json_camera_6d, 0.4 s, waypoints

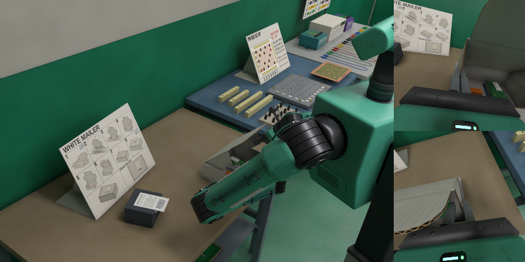R 269 44 1925, -61 37 70, 60 -36 71, 20. L 135 149 1774, -81 -23 53, 58 -39 71, 2. Base. Camera 1152, 9 -85 -52
{"right": {"position": [0.269, 0.044, 1.925], "rotation": [-0.518, -0.856, 0.002, 0.600, -0.361, 0.714], "gripper": 0.020}, "left": {"position": [0.135, 0.149, 1.774], "rotation": [-0.047, -0.891, -0.451, 0.579, -0.392, 0.715], "gripper": 0.002}, "base": [0.000, 0.000, 0.000]}

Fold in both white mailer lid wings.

{"right": {"position": [0.273, 0.043, 1.920], "rotation": [-0.518, -0.856, -0.002, 0.599, -0.364, 0.713], "gripper": 0.020}, "left": {"position": [0.135, 0.153, 1.774], "rotation": [-0.042, -0.889, -0.455, 0.583, -0.392, 0.712], "gripper": 0.000}, "base": [0.000, 0.000, 0.000]}
